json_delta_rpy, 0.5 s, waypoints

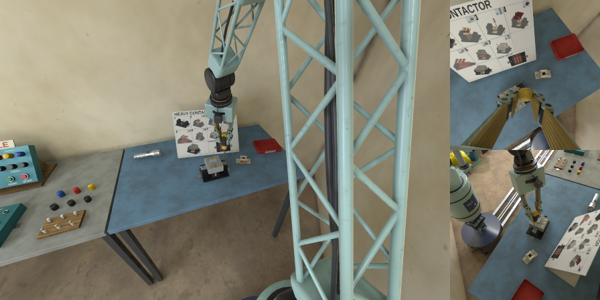R 736 -63 241, 24 -13 -96, -61 -79 -4, 32. Base. Head -20 38. Camera 60 180 725, 74 -27 -61, -34 -94 0

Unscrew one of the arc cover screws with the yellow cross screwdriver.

{"arm": {"position": {"x": -0.2, "y": -2.6, "z": -2.0}, "rotation": {"roll": -1.1, "pitch": 0.6, "yaw": 27.0}, "grip": 0.00}, "base": {"forward": 0.0, "left": 0.1, "turn_left": 0.0}}
